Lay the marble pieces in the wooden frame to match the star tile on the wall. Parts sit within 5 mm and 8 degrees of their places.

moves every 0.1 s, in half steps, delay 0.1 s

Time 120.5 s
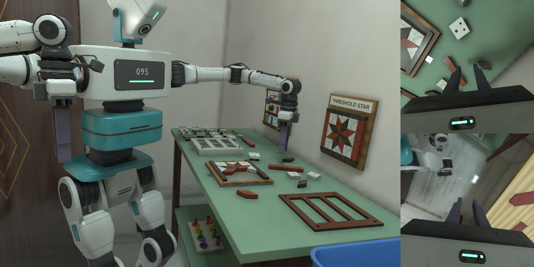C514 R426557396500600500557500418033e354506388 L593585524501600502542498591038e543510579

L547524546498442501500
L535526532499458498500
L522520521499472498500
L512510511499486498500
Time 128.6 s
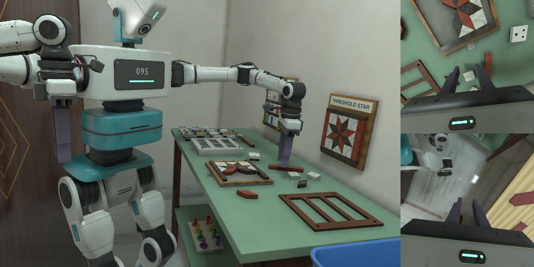C514 R426557396500600500557500418033e353505388 L584587489499600504501496600049e551509553

L536520499496484498500
L520510498498492497500
L509506499499496498500
hold
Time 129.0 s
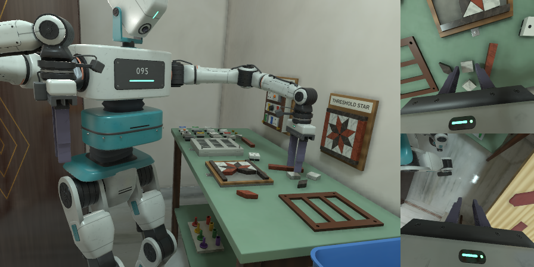C514 R426557396500600500557500418033e353505388 L593591489499600501488499599049e551511550

hold
hold
hold
L500512500
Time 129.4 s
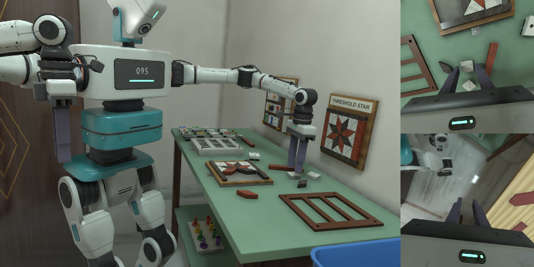C514 R426557396500600500557500418033e353505388 L593591489499600500487499599049e551511550

L500526500
L500524500
L500516500
hold
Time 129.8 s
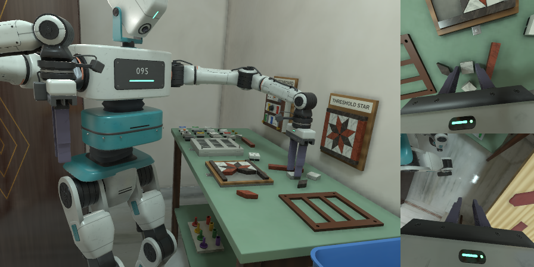C514 R426557396500600500557500418033e353505388 L593595489499600501487499599049e551513549

hold
L500500500500500500460
L500500500500500500460
L500500500500500500460
hold
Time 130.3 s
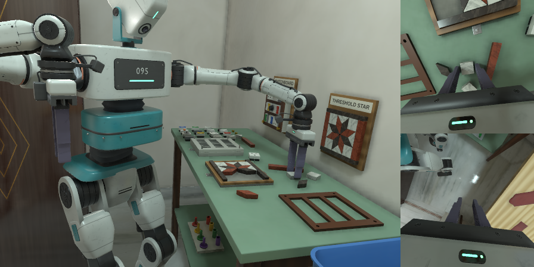C514 R426557396500600500557500418033e353505388 L593596489500600501487499599049e551514549

L500500500500500500460
hold
L500498500
L500488500
L500476500
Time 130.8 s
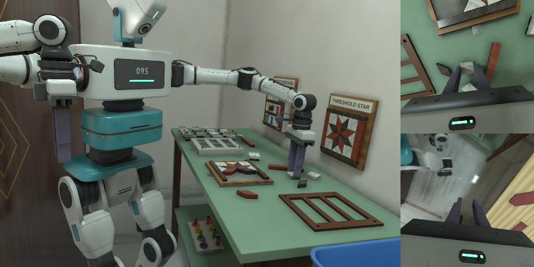C514 R426557396500600500557500418033e353505388 L593596489500600501487499599038e551513549

L500462500
L496454498
L485450496
L469454495500498500500e498472514
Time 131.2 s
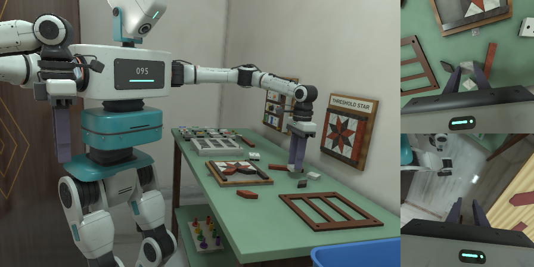C514 R426557396500600500557500418033e353505388 L592587489500600500487500599038e551511550

L449470489500496500500
L430488483500494500500
L417498480501494502500
L410502480501494502500
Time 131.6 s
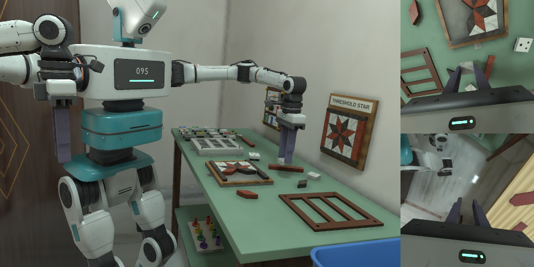C514 R426557396500600500557500418033e353505388 L580581486501600500483500599038e550507554

L409510478500492503500
L415520479498494501500
L431528485500496500500e501502494
L448528488501496502500
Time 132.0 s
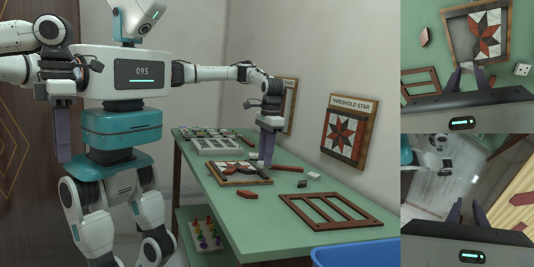C514 R426557396500600500557500418033e353505388 L561585481501600500479500598038e550507555

L467518491
L482510495498498501500
hold
L500502500
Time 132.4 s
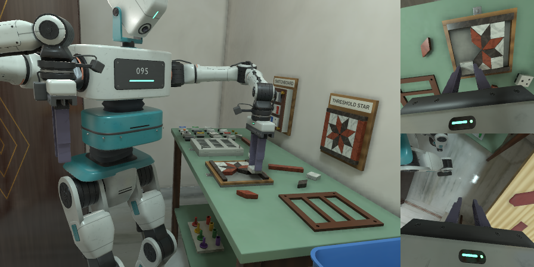C514 R426557396500600500557500418033e353505388 L554588480500600500477500597038e550508554

hold
hold
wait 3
L500510500506500501500
L500520500511500502500
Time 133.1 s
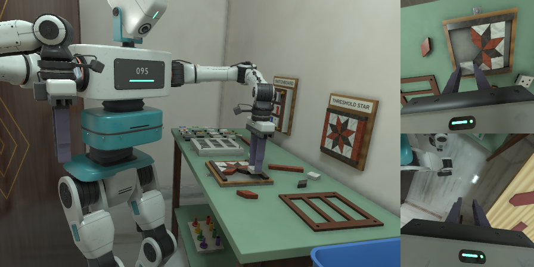C514 R426557396500600500557500418033e353505388 L554588480500600500477500597038e550508554

L501522502514500502500
L502516503512500504500
L503510505508500501500
L502506503503500500510
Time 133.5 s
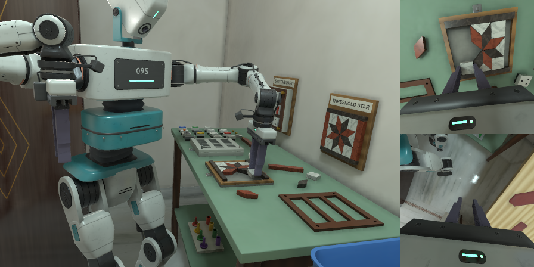C514 R426557396500600500557500418033e353505388 L555593480497600510477490597038e551509547

L501502502500500500507
L500500500
hold
hold
hold
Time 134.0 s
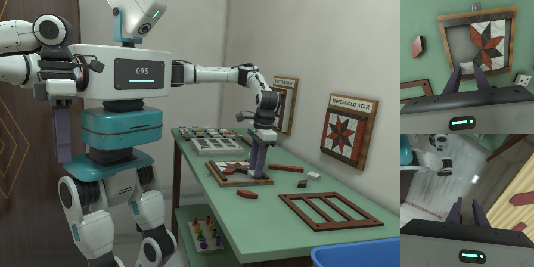C514 R426557396500600500557500418033e353505388 L555593481497599511477489597038e551510546

hold
hold
hold
L499500506
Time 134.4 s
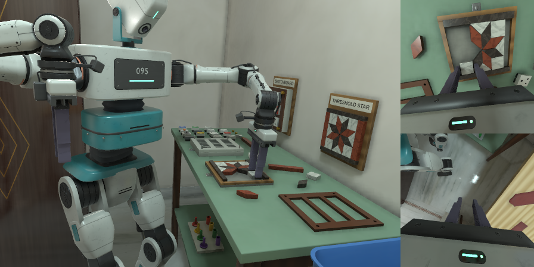C514 R426557396500600500557500418033e353505388 L555593481497599511477489597045e551510546

L497500510
hold
hold
hold
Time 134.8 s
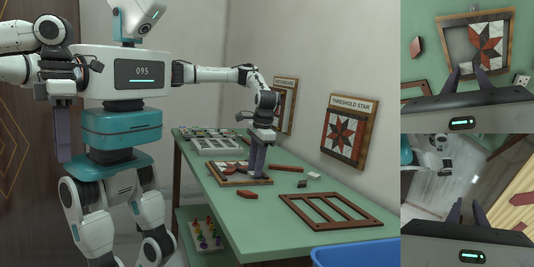C514 R426557396500600500557500418033e353505388 L554593482497599511477489597045e551510548

L502490499
L504480499500498500504
L518466502500494500500
L536458506500492497500
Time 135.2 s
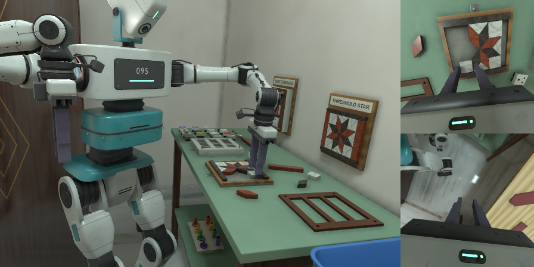C514 R426557396500600500557500418033e353505388 L555590482497599511476489596047e551509548

L560468509498486494500e499484508
L582486513497478492500e499490508
L600496518499476491500e500498500
L610498518498474490500e501504492
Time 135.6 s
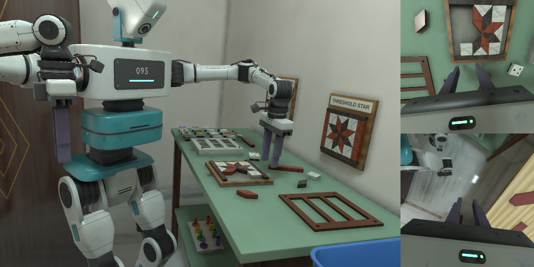C514 R426557396500600500557500418033e353505388 L570585484500600509463491592049e551506550

L612500517499472488500e500504486
L613502519499472488500e502506472
L607508518499474488500
L599516516501476487500
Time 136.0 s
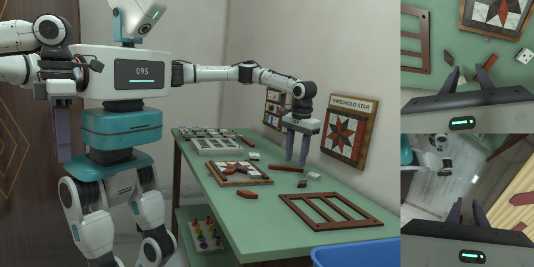C514 R426557396500600500557500418033e353505388 L595585488506599509444496582049e551507546

L584524512500482490500
L563526510500486493500
L541520506501492494500
L521512502501496494500
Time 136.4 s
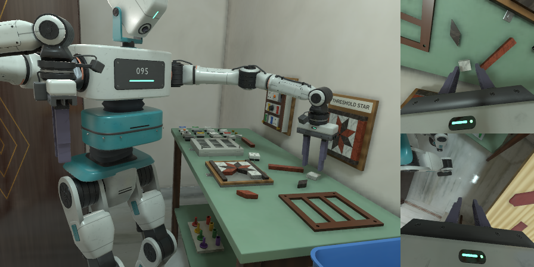C514 R426557396500600500557500418033e353505388 L612589492510599510433499574049e551512536

L509506499
hold
hold
hold
hold
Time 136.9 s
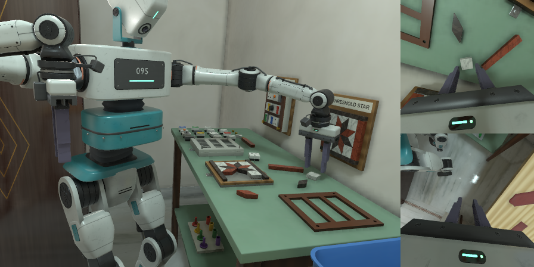C514 R426557396500600500557500418033e353505388 L614590491511599511432500573049e551513534

L500514500
L502528499
L502528499
L500518500
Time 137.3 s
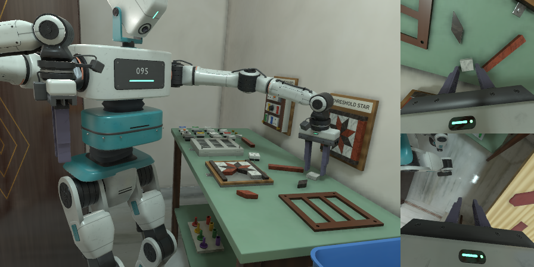C514 R426557396500600500557500418033e353505388 L614594491511599511432500573049e550515533

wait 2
L500500500500500500460
L500500500500500500460
L500500500500500500460
hold
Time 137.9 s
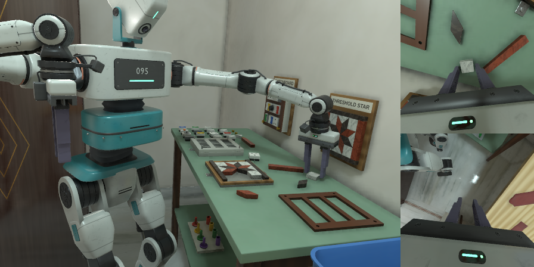C514 R426557396500600500557500418033e353505388 L614596491511599511432500573049e550516533

L500500500500500500460
L500500500500500500490
L500498500500500500490
L500488500500500500490
L500476500
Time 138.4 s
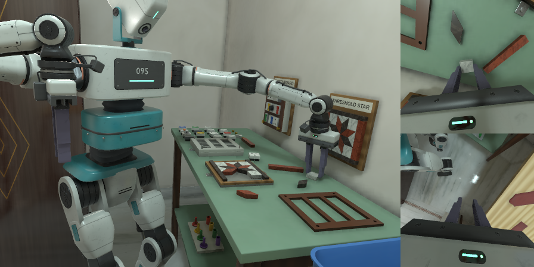C514 R426557396500600500557500418033e353505388 L614595491511599511432500573038e550516533

L500462500
L497454500
L483450497501502502500e500466517
Re500500500 L464452494501506502500e500464532
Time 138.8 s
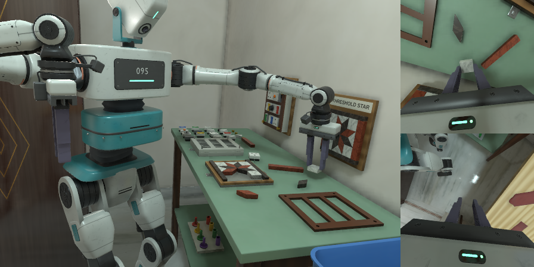C514 R426557396500600500557500418033e353505388 L613587491511599511432500573038e551512534

L440470488500512500500e502472548
L419490486501514502500e499484554
L406494480500516503500e499488547
L395500478500518503500e497488541
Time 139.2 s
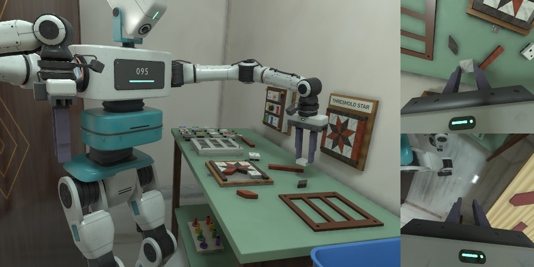C514 R426557396500600500557500418033e353505388 L599581488513599510439500579038e551506544

L391500476500520503500
L391500476501520502500
L390502479501520502500
L392500478500520503500
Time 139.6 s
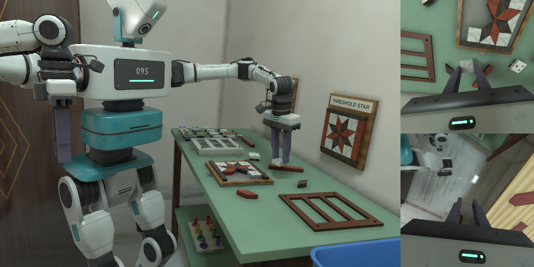C514 R426557396500600500557500418033e353505388 L575581484514599508452500588038e550504551

L391500476500520503500e500492493
L391502476501520502500e501490480
L395512478500518500500e502498474
L403522480498518501500e500502466
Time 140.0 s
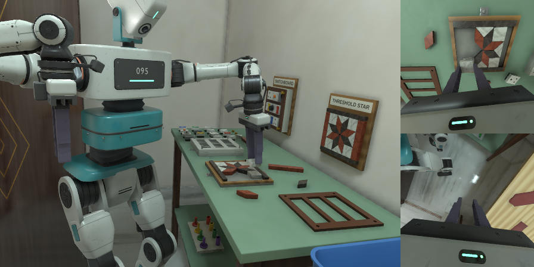C514 R426557396500600500557500418033e353505388 L551582479515599506466500594038e550502549

L423528483500514503500
L442526487501510502500
L463518492501508502500
L481510497
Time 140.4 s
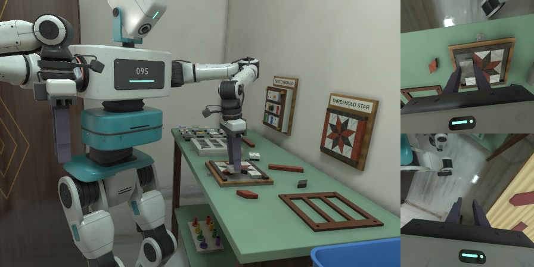C514 R426557396500600500557500418033e353505388 L535587475515599505476499597038e551504541

L492504499
L497502500
hold
hold
hold
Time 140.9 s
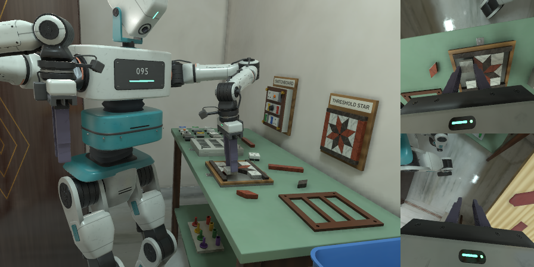C514 R426557396500600500557500418033e353505388 L533588475515599504477499597038e551504540

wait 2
L502510499506500501500
L502520499512500504500
L498522501517500503500
L497516502517500503500
